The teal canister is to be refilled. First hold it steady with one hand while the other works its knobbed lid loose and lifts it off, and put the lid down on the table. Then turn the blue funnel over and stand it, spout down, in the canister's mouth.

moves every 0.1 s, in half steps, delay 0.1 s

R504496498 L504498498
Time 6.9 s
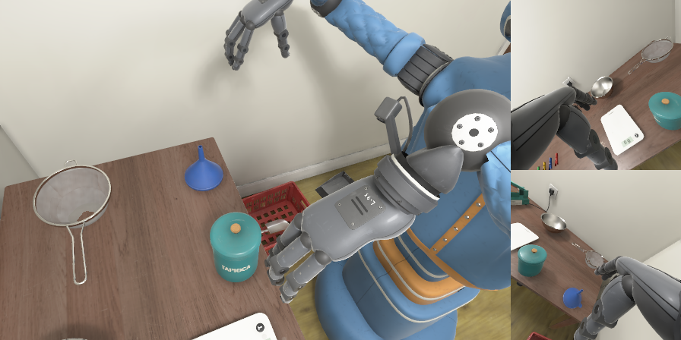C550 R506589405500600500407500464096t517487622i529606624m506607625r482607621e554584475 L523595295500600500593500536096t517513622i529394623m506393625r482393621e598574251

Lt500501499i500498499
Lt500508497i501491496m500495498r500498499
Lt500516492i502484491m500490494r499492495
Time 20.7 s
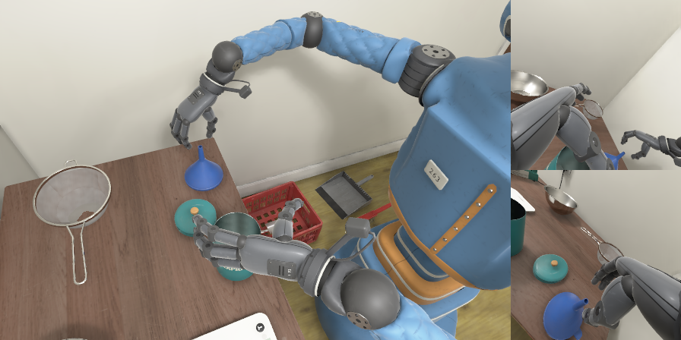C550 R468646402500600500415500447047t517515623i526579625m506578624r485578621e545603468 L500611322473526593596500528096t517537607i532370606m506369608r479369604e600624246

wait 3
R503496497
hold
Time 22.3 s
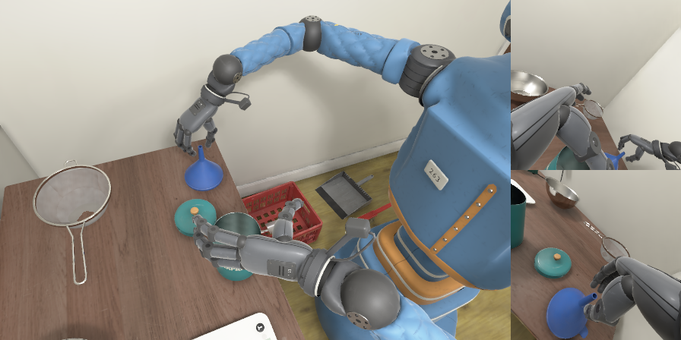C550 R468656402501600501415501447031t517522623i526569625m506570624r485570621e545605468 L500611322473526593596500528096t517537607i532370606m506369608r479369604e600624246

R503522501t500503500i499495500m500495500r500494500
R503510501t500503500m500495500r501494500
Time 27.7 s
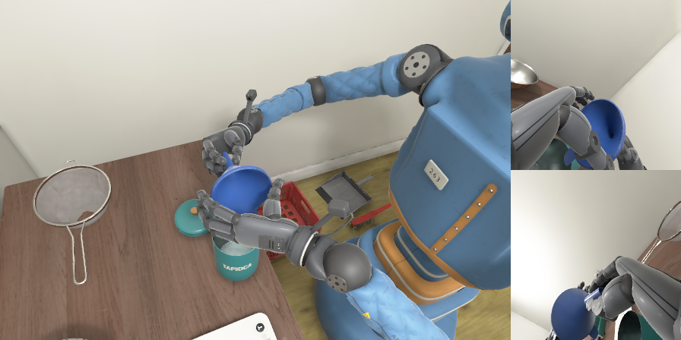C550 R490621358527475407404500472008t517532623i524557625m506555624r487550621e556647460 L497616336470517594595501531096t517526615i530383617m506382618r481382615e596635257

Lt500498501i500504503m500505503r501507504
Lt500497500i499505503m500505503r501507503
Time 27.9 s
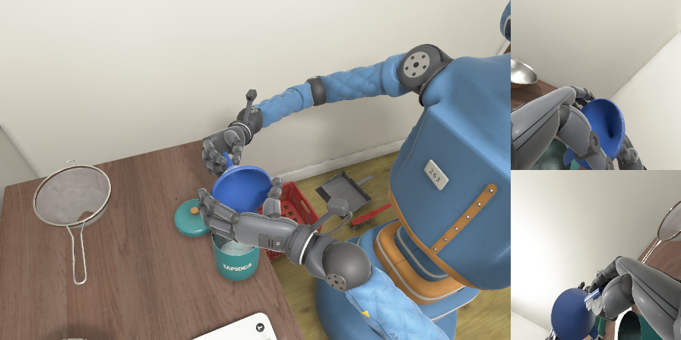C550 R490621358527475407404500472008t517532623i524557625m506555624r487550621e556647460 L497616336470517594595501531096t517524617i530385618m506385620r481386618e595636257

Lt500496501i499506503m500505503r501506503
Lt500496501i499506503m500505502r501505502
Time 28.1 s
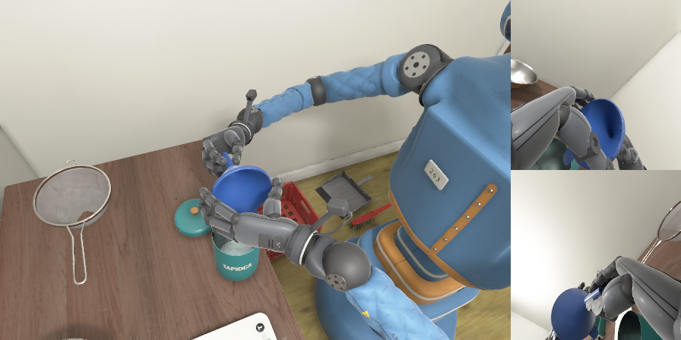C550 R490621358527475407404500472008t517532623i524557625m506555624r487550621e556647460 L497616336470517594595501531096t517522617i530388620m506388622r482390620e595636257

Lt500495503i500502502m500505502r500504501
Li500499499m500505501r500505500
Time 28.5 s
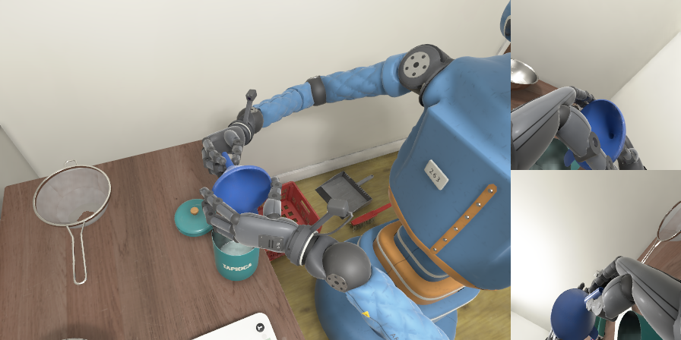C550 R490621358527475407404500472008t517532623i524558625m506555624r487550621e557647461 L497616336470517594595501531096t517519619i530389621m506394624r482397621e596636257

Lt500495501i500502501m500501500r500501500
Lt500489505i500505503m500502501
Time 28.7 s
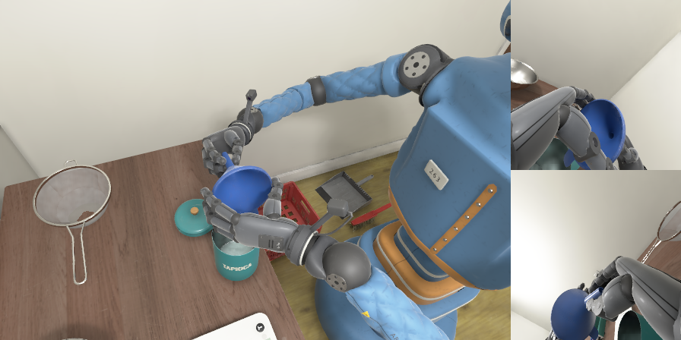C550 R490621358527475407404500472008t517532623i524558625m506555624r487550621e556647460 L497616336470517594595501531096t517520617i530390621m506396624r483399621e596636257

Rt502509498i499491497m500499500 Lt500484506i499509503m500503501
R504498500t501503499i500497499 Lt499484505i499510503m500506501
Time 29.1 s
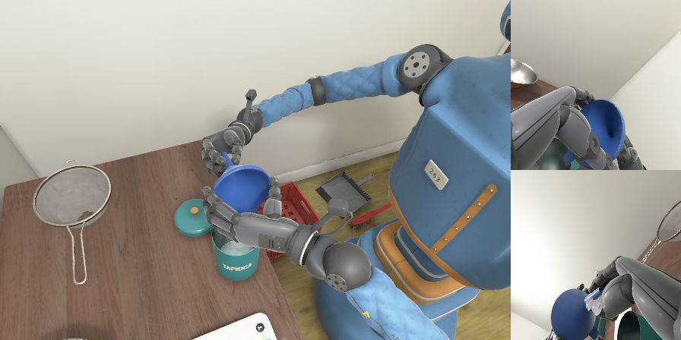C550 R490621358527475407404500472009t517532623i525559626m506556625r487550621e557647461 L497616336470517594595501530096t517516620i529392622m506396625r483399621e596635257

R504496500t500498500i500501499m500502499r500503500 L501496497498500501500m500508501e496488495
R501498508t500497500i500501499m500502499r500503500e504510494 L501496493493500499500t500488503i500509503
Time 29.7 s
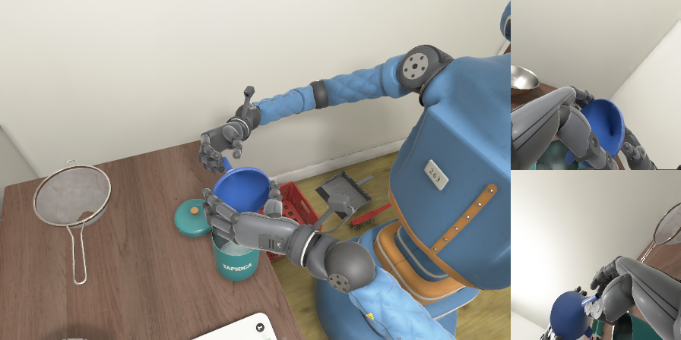C550 R488622365527475407404500472029t517523623i526569625m506567624r486563621e559651461 L498616334473529592596503528096t517515621i529392622m506395625r483399621e595629254

R479508576t500492500i501507500m500512500r499513500e515510505 L501494487456508494500
R480504578t500497500m500503501e512508502 L500494489454510493500t499489502m500509501
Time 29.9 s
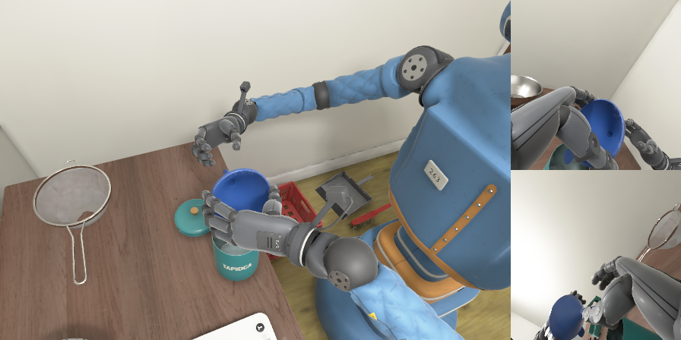C550 R485624373527475407404500472050t517514623i527579624m506582623r485574621e562652461 L498616332476543587597505524096t517514621i529391622m506395625r483399621e594622252

R482502570m500497501 L501496491454510493500
R487498551t500501500 L499498492452510494500
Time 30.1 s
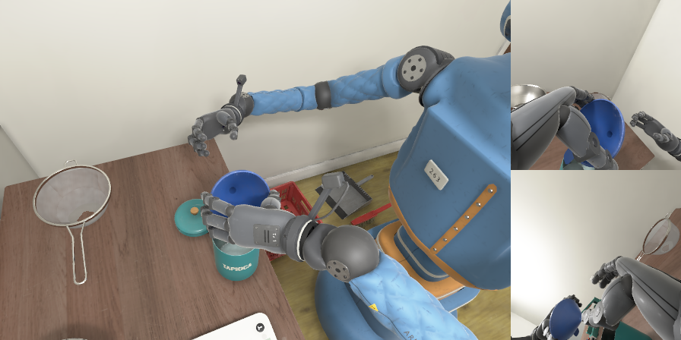C550 R483625381527475407404500472052t517513623i527580624m506582624r485579621e563653462 L497616331481558579598506519096t517514621i529391622m506395625r483399621e592614252

R492496532 L499498492452510494500t499491502i499511504m500510501
R497496514 L498498490452510494500
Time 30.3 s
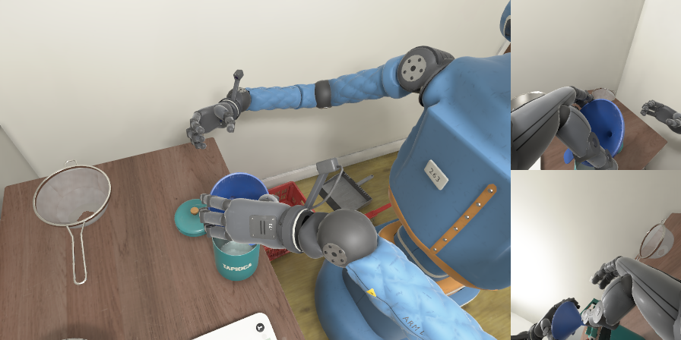C550 R481625386527475407404500472051t517513623i527580624m506581624r484580621e564652463 L497617329485572567599507514096t517513621i529391622m506395625r483398621e590608254

L498498490455510495500
L500498494457508496500
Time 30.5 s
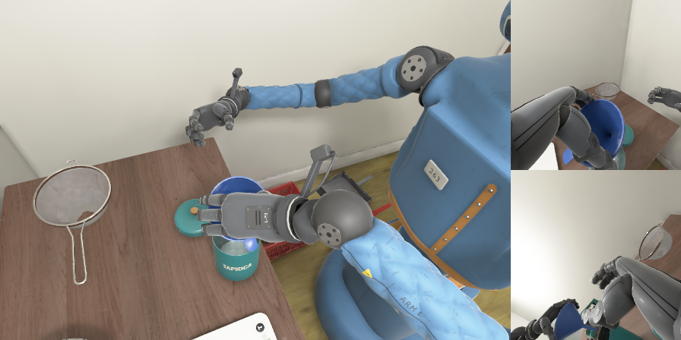C550 R481625388527474407404500472050t517513623i527580624m506581624r484580621e564652463 L497617328490584554599506509096t517514621i529391622m506395625r483398621e587602257

L500500494462506496500
L500498496472506496500
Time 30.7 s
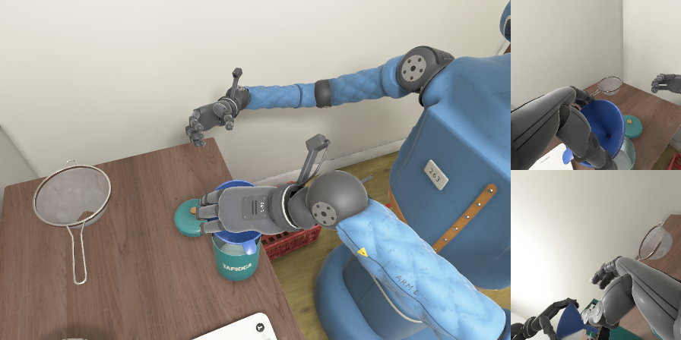C550 R481625388527474407404500472050t517514623i527580624m506581624r484580621e564652463 L496618327492591540600506505096t517514621i529391622m506396625r483398621e585597260

L503498497484504498500
hold
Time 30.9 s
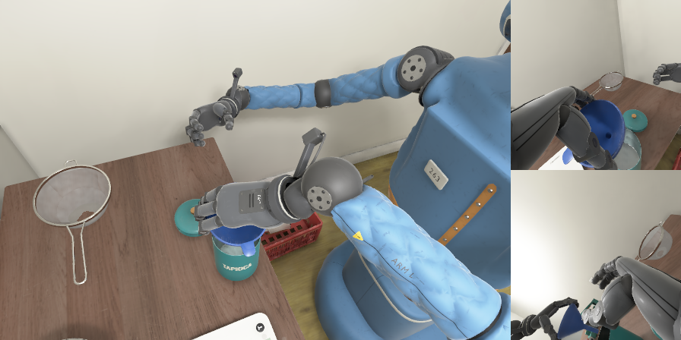C550 R481625388527474407404500472050t517514623i527580624m506581624r484580621e564652463 L496618326495595532600505503096t517514621i529391622m506396625r483398621e584594263

L504496498498500501500t500491502
hold
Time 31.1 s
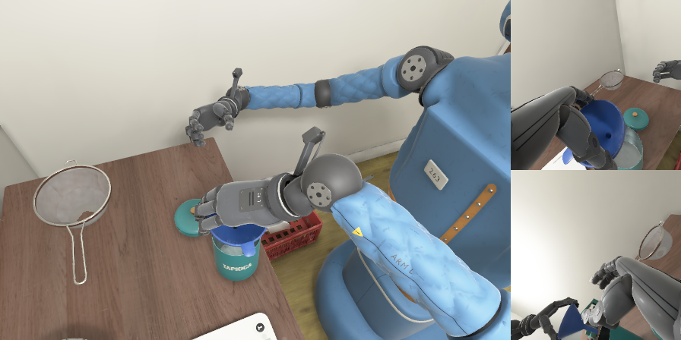C550 R481625387527474407404500472050t517514623i527580624m506581624r484580621e564652463 L496618326495595530600505502096t517514621i529391622m506396625r483398621e584593264

hold
L502508504497500499500
L502520510495502498500
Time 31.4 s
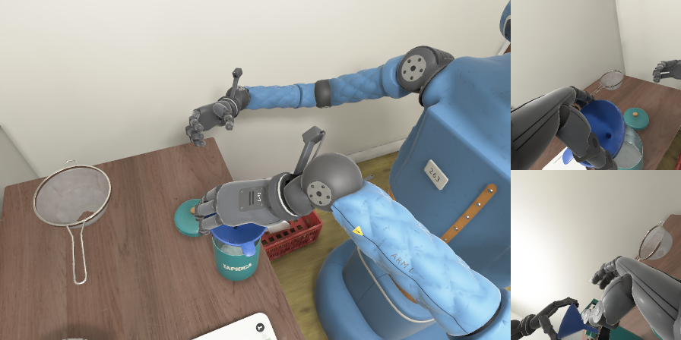C550 R481625387527474407404500472050t517514623i527580624m506581624r484580621e564652463 L496618326495595530600505502096t517514621i529391622m506396625r483398621e583593264

L504538520490504496500e490504522
L503554529484504494500
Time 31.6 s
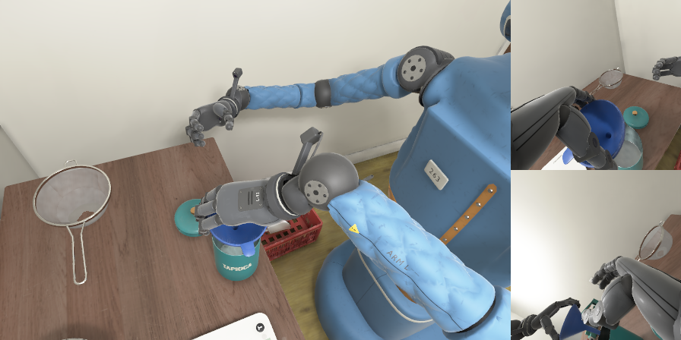C550 R481625387527474407404500472050t517514623i527580624m506581624r484580621e564652463 L496621327496596528600504502096t517514621i529391622m506396625r483398621e583594265

L500564530480504493500
L499572529480506493500
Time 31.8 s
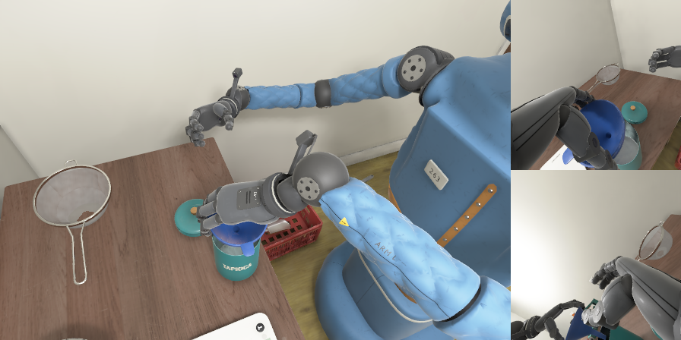C550 R481624387527474407404500472050t517514623i527580624m506581624r484580621e564652463 L496627330499597523600501500096t517514621i529391622m506396625r483398621e581594269

R504496498 L498568522482506494500
L498560516488504496500
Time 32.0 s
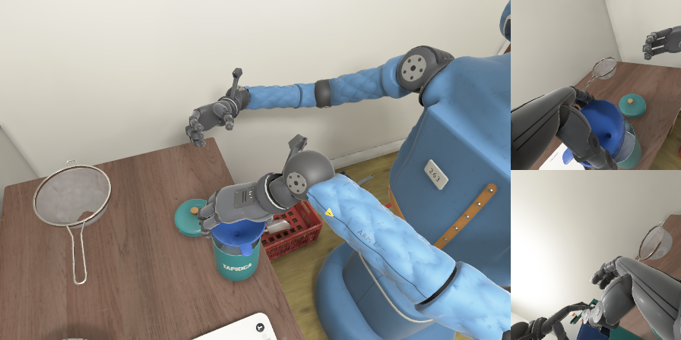C550 R481625388527474407404500472050t517514623i527580624m506581624r484580621e564652463 L496635333502599515600498498096t517514621i529391622m506396625r483398621e579596274

L499544509493502499500
L502530504
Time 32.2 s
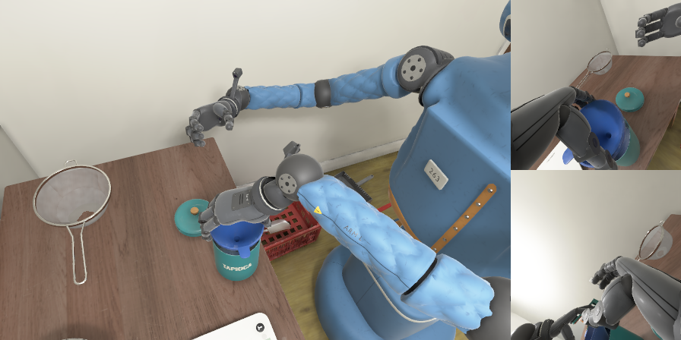C550 R481624387527474407404500472050t517514623i527580624m506581624r484580621e564652463 L495642335504599510600496496096t517514621i529391622m506396625r483398621e578599277

L502516499497500499500
L504508498
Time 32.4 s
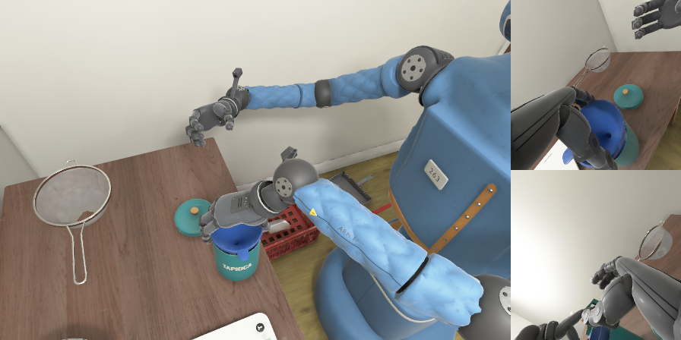C550 R481624387527474407404500472050t517514623i527580624m506581624r484580621e564652463 L495646335505600508600496496096t517514621i529391622m506396625r483398621e577601278

hold
hold
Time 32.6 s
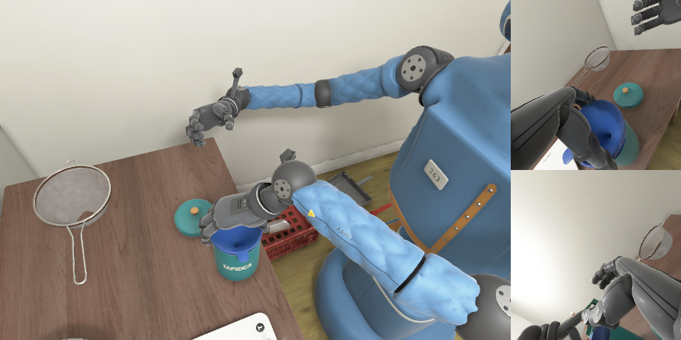C550 R481624387527474407404500472050t517514623i527580624m506581624r484580621e564652463 L495647335505600507600495496096t517514621i529391622m506396625r483398621e577601279

hold
hold
hold
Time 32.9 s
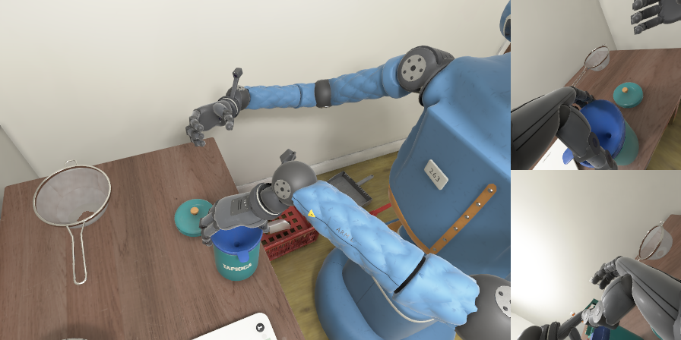C550 R481624387527474407404500472050t517514623i527580624m506581624r484580621e564652463 L495648335505600507600495496096t517514621i529391622m506396625r483398621e577601279

L503496497
hold
hold
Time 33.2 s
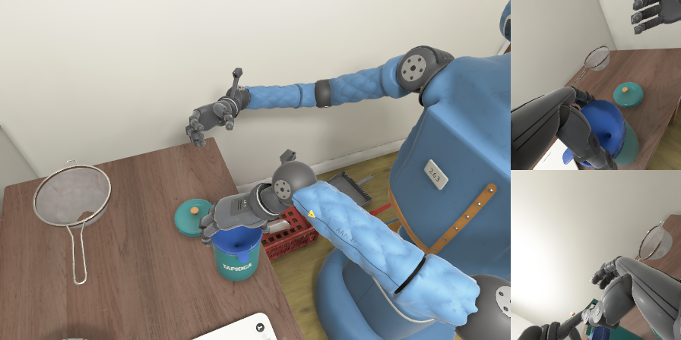C550 R481624387527474407404500472050t517514623i527580624m506581624r484580621e564652463 L495648335505600507600495496096t517514621i529391622m506396625r483398621e577601278

Lt500491502i499512503
hold
Lt500493502i499509503m500507502
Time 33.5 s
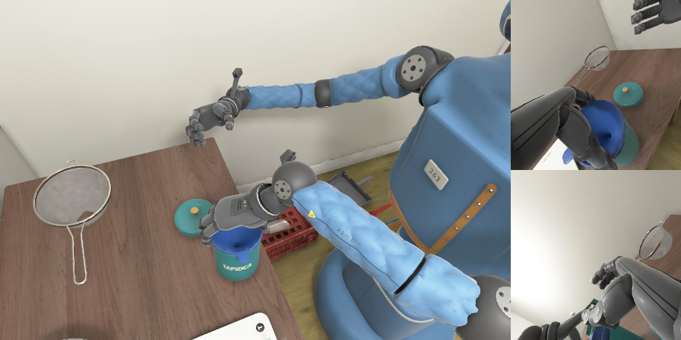C550 R481624387527474407404500472050t517514623i527580624m506581624r484580621e564652463 L495648335505600507600495496096t517514621i529392622m506396625r483398621e577601278

L504494498t500498501i500502501m500502501
Lt500501500i500499500m500499500
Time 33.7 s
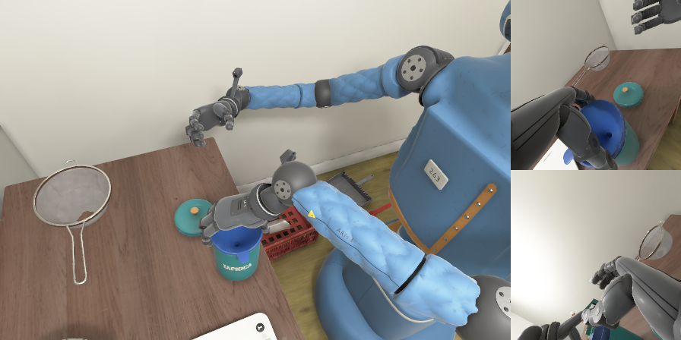C550 R481624387527474407404500472050t517514623i527580624m506581624r484580621e564652463 L495648335505600507600495496096t517515621i529392622m506396625r483398621e577601278

Li500498499m500498499r500498500
Lt500499500i500497498m500497499r500497500
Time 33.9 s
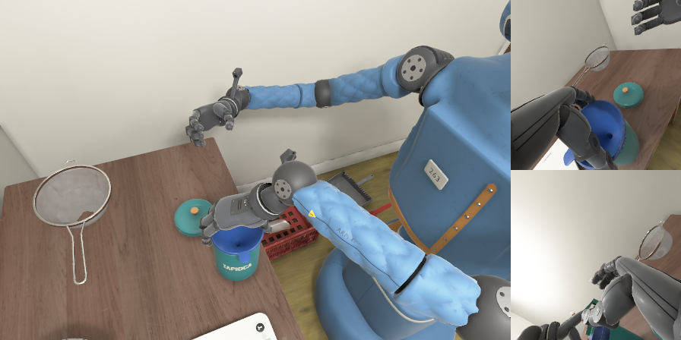C550 R481624387527474407404500472050t517514623i527580624m506581624r484580621e564652463 L495647335505600507600495496096t517518620i529392622m506396625r483398621e577601278

Lt500499500i500497498m500497499r500496500
L504494498t500503499i501494497m500495498r499493498
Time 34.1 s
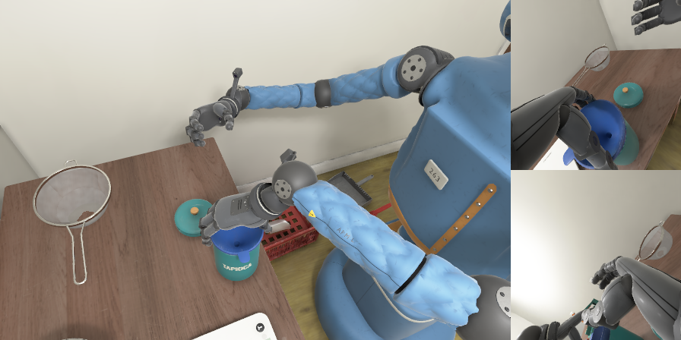C550 R481624387527474407404500472050t517514623i527580624m506581624r484580621e564652463 L495647335505600507600495496096t517518620i530389621m506393624r482397621e577601278

L504484500t500508495i501490493m500490494r499488495e498490505
L506470500t500512493i502486489m500487491r499488493e501482502
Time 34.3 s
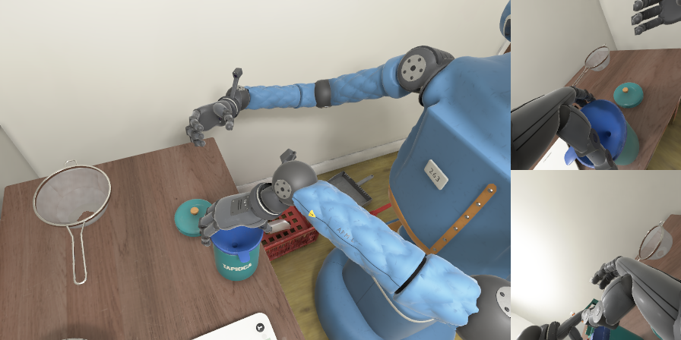C550 R481624387527474407404500472050t517514623i527580624m506581624r484580621e564652463 L495647335505600507600495496096t517518620i530387620m506391624r482394621e577601278

L516450498t500512491i502486488m500488491r499487492e505474491
L530434494i501491493m500490493r499492494
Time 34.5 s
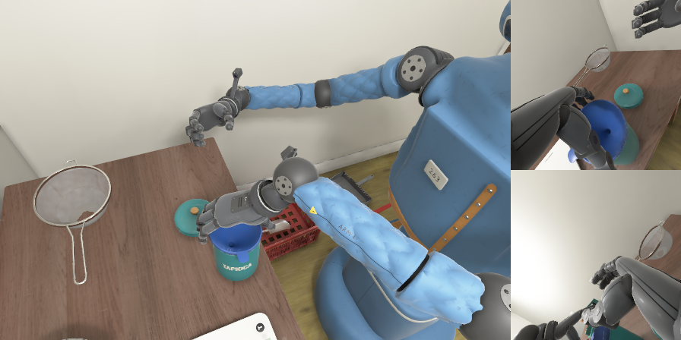C550 R481625387527474407404500472050t517514623i527580624m506581624r484580621e564652463 L495644335505600507600495496096t517525616i531380614m506384619r481385617e577599278

L540426492i500498498r499492494
L546426492i500502502
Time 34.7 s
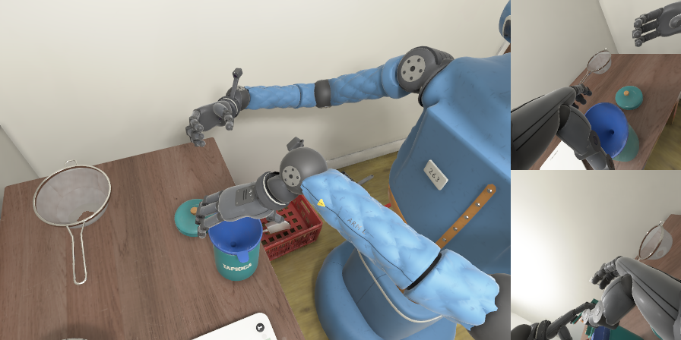C550 R481625387527474407404500472050t517514623i527580624m506581624r484580621e564652464 L498637335505600507600495496096t517531611i532372607m506377614r481379612e578595276

L540442492i500504503
L526464494
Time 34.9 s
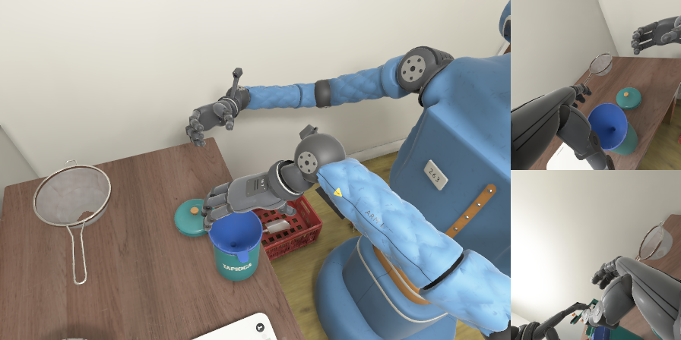C550 R481624387527474407404500472050t517514623i527580624m506581624r484580621e564652464 L503629334505600507600496496096t517533610i532372608m506374612r480375609e580591272

L514482496
hold
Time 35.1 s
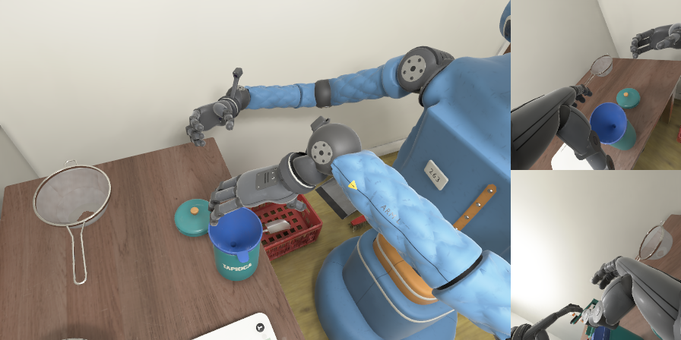C550 R481624387527474407404500472050t517514623i527580624m506581624r484580621e564652464 L506625333505600507600496496096t517533610i531374610m506374612r480374608e581589271

hold
hold
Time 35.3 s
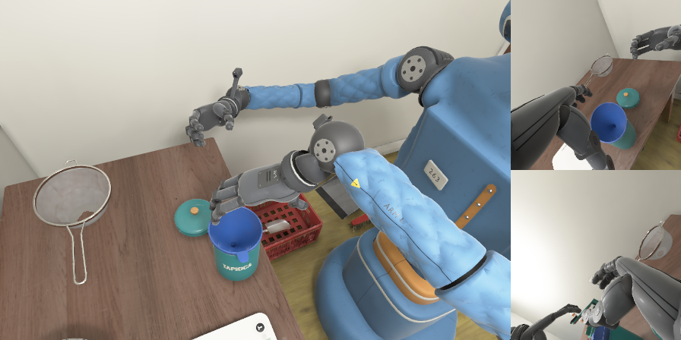C550 R481624387527474407404500472050t517514623i527580624m506581624r484580621e564652464 L506625333505600507600495496096t517533610i531375610m506374612r480374608e581589270

hold
hold
L503500501
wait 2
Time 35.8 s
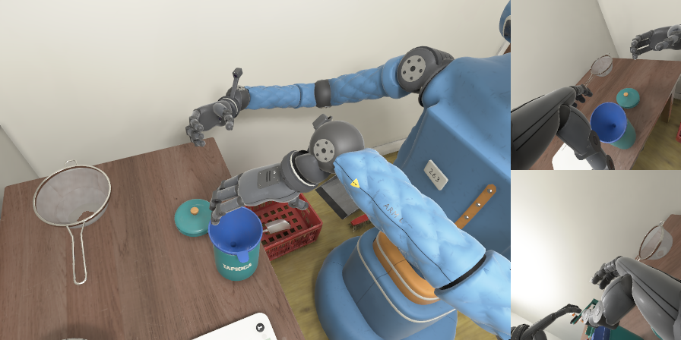C550 R481624387527474407404500472050t517514623i527580624m506581624r484580621e564652464 L506625333505600507600495496096t517533610i531375610m506374612r480374608e581589271

hold
hold
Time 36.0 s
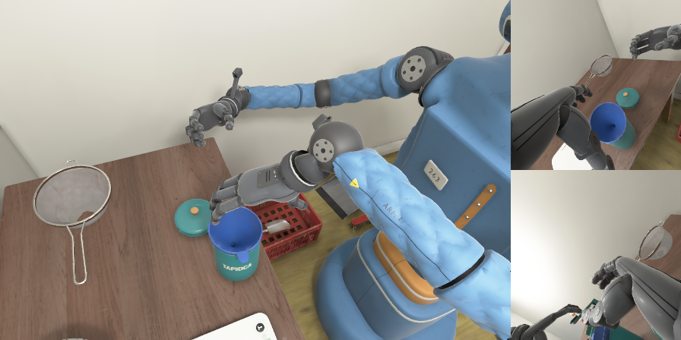C550 R481624387527474407404500472050t517514623i527580624m506581624r484580621e564652464 L506625333505600507600495496096t517533610i531375610m506374612r480374608e581589271

hold
hold
